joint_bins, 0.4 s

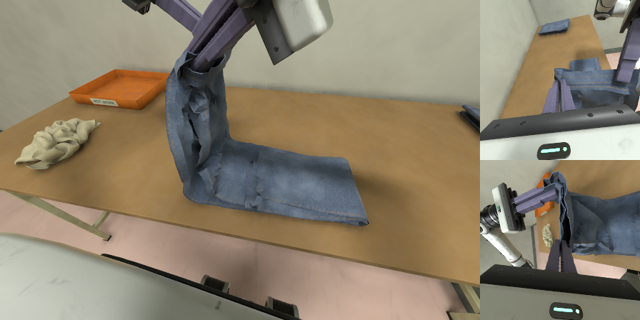R joints 98 12 -54 104 86 -76 114, 388 154 1109, 25 76 -61, -18 -58 -80, 5. L joints 113 56 -82 81 135 -77 -47, 526 177 1109, 23 -77 -59, -97 -21 -10, 7. Torso joints 217. Base. Head 15 48. Camera 146 21 1185, 65 17 -74, 26 -97 0

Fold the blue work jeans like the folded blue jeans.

113 168 148 154 145 121 118 0 137 99 118 134 118 149 154 12 127 128 128 128 128 128
